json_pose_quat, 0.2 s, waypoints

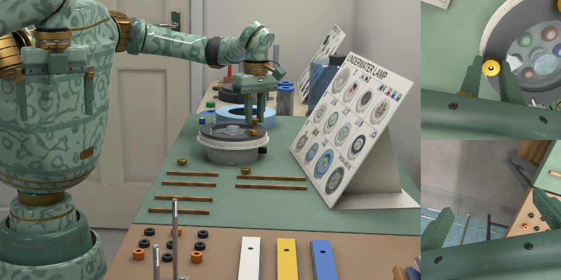R 358 -371 1038, -1 0 -100, 67 75 -1, 110. L 544 212 909, 0 0 -100, -63 -78 0, 24. Base. Camera 1089 -1316 1319, -39 88 -28, 91 40 0
{"right": {"position": [0.358, -0.371, 1.038], "rotation": [0.003, -0.356, -0.934, 0.003], "gripper": 0.110}, "left": {"position": [0.544, 0.212, 0.909], "rotation": [0.002, 0.943, -0.332, -0.001], "gripper": 0.024}, "base": [0.000, 0.000, 0.000]}

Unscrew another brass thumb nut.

{"right": {"position": [0.358, -0.371, 1.037], "rotation": [0.001, -0.351, -0.936, 0.001]}, "left": {"position": [0.545, 0.214, 0.909], "rotation": [0.002, 0.998, -0.068, -0.001], "gripper": 0.012}}
